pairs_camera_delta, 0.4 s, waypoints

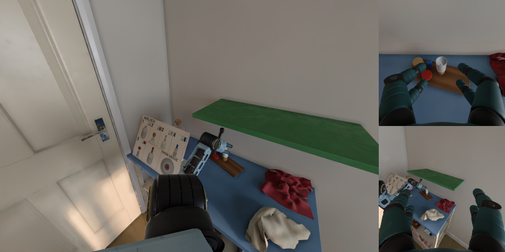R 335 148 -69, 12 -37 92, 98 -9 -16, 112, tips 19 -66 131, 19 66 131, -19 66 131, -19 -66 131. L 197 124 748, 49 26 83, 79 28 -55, 57, tips 19 37 131, 19 -37 131, -19 -37 131, -19 37 131. Base. Head 79 28. Camera 623, 0 -88 -47

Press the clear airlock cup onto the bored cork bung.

R: position x=+0 y=+0 z=+0 rotation rx=+0.0 ry=+0.0 rz=+0.0 | L: position x=+36 y=-9 z=+41 rotation rx=-0.7 ry=-8.7 rz=-2.5 grip=+1 thumb thumb_x=+0 thumb_y=+0 thumb_z=+0 index index_x=+0 index_y=+0 index_z=+0 middle middle_x=+0 middle_y=-1 middle_z=+0 ring ring_x=+0 ring_y=+1 ring_z=+0 | base forward=+0 left=+0 turn_left=+0.0
